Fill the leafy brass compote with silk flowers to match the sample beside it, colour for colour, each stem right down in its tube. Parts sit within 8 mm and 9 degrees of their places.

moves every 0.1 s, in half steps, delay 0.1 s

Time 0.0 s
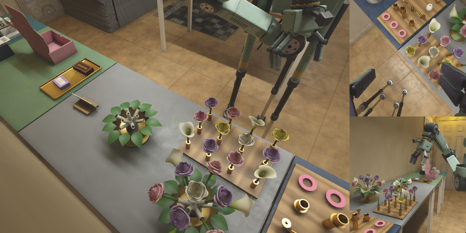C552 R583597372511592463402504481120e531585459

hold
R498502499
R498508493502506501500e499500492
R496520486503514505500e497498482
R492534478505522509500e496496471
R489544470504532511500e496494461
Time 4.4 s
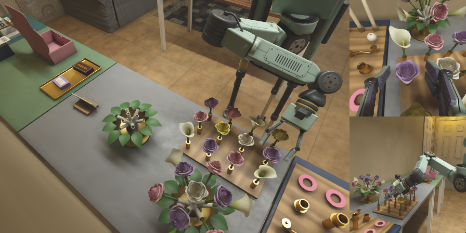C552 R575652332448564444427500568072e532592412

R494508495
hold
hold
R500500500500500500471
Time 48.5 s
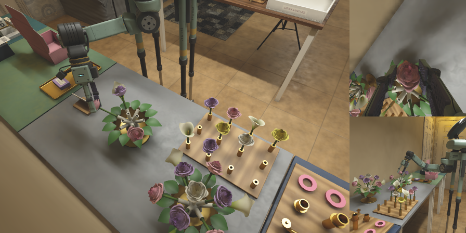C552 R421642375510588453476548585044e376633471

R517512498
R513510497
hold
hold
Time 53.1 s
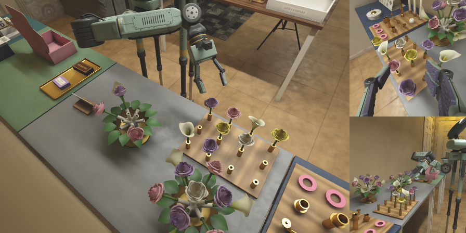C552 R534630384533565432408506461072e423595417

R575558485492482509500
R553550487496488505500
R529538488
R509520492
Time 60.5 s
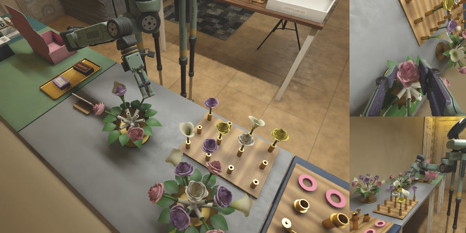C552 R467644393532579448527440425045e377632468

R495504496499502502500
hold
hold
R498502496500500500531
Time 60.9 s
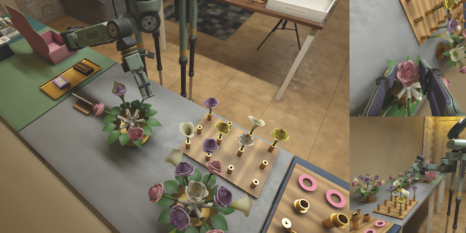C552 R467644393532579448527440425045e377632468

hold
hold
hold
hold
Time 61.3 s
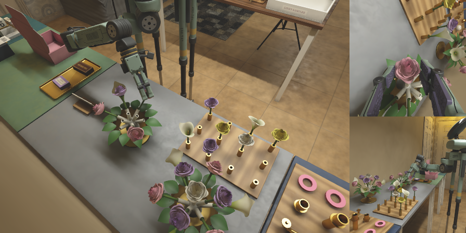C552 R466644392532579448527440425060e377632468

hold
hold
hold
R499498502
R497486510
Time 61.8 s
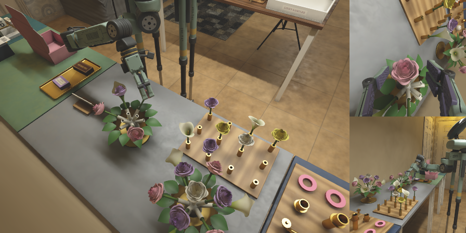C552 R466644392532579448527440425076e377632468

R492470522
R488446537501504498500
R487428544504508493500
R503426537507514482500
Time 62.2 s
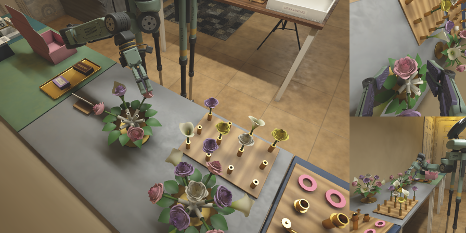C552 R464636398532579448525440424076e375626472

R523438522511520475500
R540450499513524472500
R548464483513524472500e513474453
R550478469512524471500
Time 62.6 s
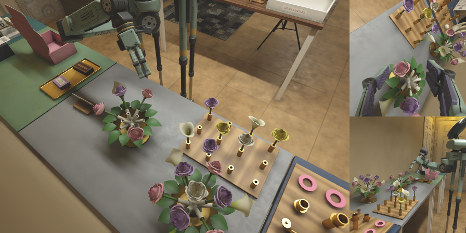C552 R470623401538577448503443418076e376619467

R547488459510524472500
R544496453510524472500
R543502452512524471500
R540506450510524469500
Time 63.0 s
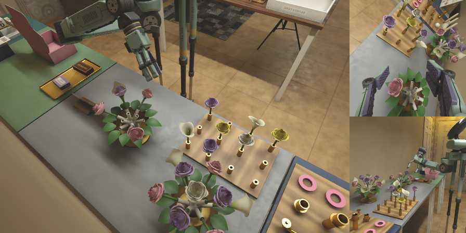C552 R480621392544573447477452415076e380618457

R537510450509524471500
R535514449510526472500
R534516447510526472500
R531520448510524472500
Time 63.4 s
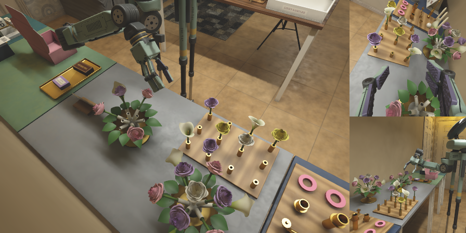C552 R488623381549568445453467418076e384620449

R528522448510524469500
R528524448512524471500
R528528448510524472500
R528534448509524474500
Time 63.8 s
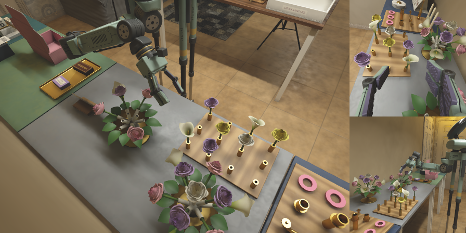C552 R494628370552562442435486426076e389627443

R527540449508522475500
R523538460506514484500
R516530474502506494500
R506516490
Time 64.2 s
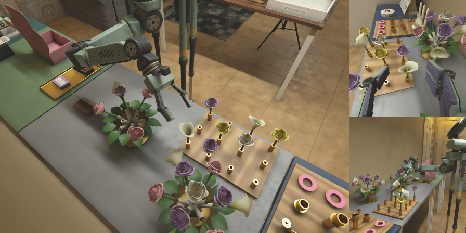C552 R499636361554558438425500434076e393634438

R501508496500502500500
hold
hold
R503506500
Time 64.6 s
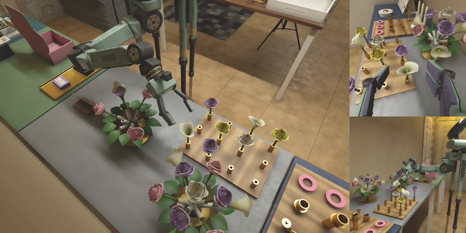C552 R500637360553558438424500435076e393635438

R505514497
R512528489
R515538482498500499500
R518542479
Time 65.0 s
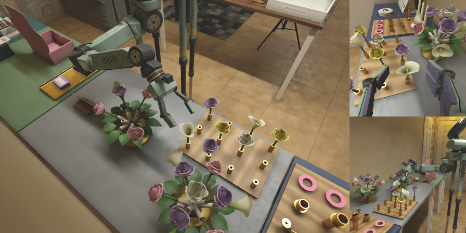C552 R501642358553558438424500435076e395638437

R519538477
R517528480
R512518489
R502508494
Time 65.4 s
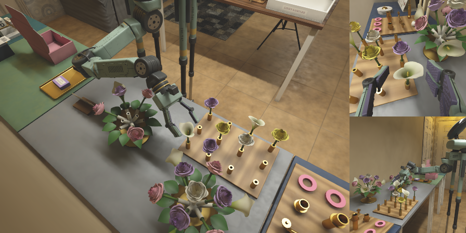C552 R505649354553557438424500435076e398642435

R501502498
hold
R500500500500500500469
hold
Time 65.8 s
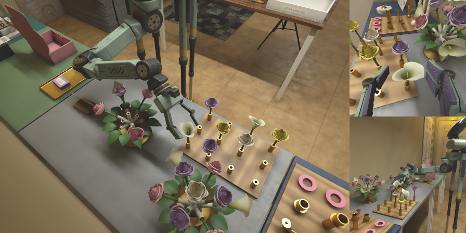C552 R505649354553557438424500435076e398642435

hold
hold
hold
hold
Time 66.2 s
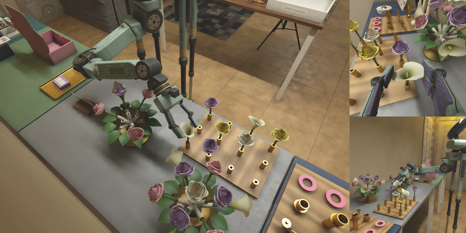C552 R505649354553557438424500435057e398642435

hold
hold
R500498500
R500484500
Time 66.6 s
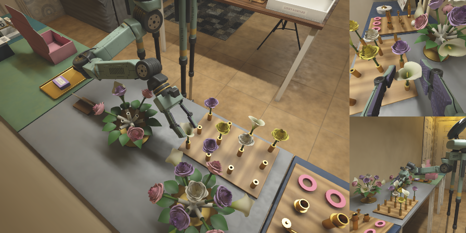C552 R505649354553557438424500435049e398642435

R500466500
R500436500
R498414499503502500500
R483400496508506499500
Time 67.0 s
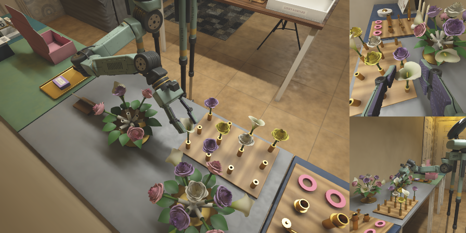C552 R505637354553558438424500435047e399634432

R464404490514510499500
R445422485521514497500
R432444482528518495500
R423462480532522493500
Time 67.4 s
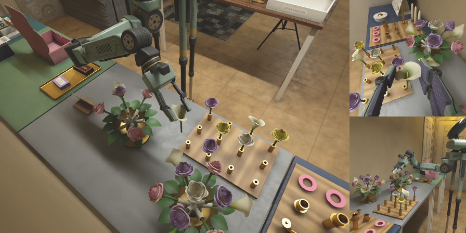C552 R495620351548565442418511444047e398621431

R422474481531522494500
R420482480531522494500
R419486479531522494500
R417492478531522494500
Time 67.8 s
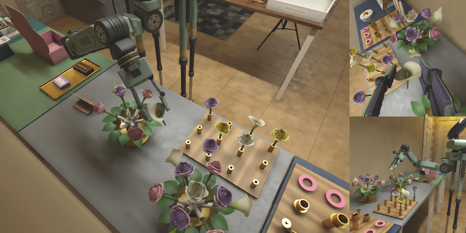C552 R478616347543576451411526462047e397615433

R417496478529522496500
R416500479531522494500e504482498
R417504480532522496500e509484492
R417508480532524496500
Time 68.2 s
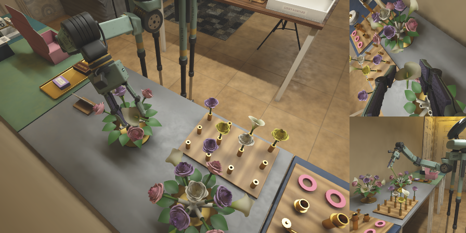C552 R460616342540584463408536484047e398611432

R420510480529522496500
R420516480529522496500
R420518480529522496500
R421524479529522496500
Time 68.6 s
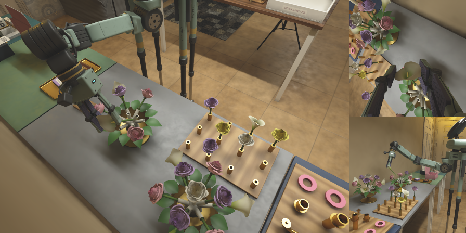C552 R443619338538589476409541507047e401606430

R424530481531522494500
R429540482532522496500
R433550483531522497500
R443568487525520498500
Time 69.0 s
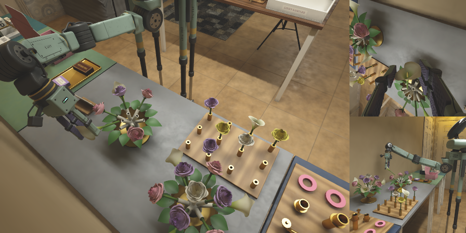C552 R428626334539592491414540531047e409604423

R454578490520516498500
R471570494513510500500
R488548495507504501500
R497524497
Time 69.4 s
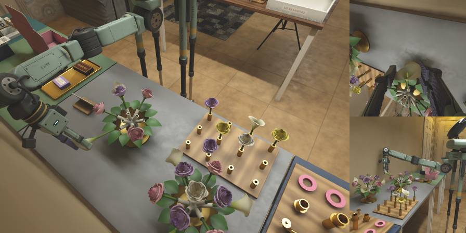C552 R421640333540592498417537541047e414607420

hold
R500500500
hold
R502500501
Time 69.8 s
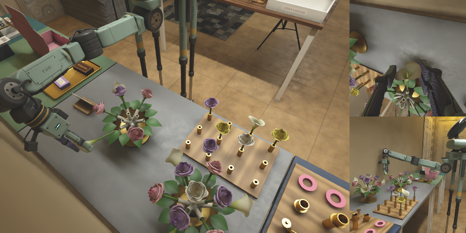C552 R421641333540592498417537541047e414608420

R506504508
R511506515
R513508519
R513508519
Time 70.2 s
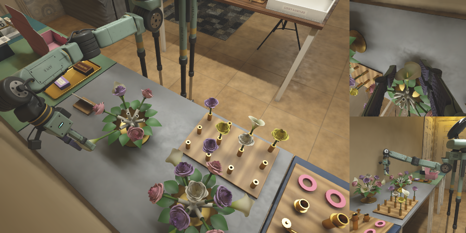C552 R423642335539592498417537542047e408610423

R513510519
R513510519
R516512521
R518512523
